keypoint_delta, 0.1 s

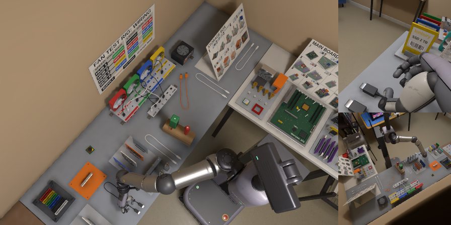R -131 1588 72, 46 83 -31, -55 0 -83, 12, tips 14 22 90, 15 57 92, 5 36 62, -8 34 56. Base. Camera 2443, 4 93 36, 100 -5 0

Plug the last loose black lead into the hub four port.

R501509499503499503498499495t500500500m500500500 B500500500
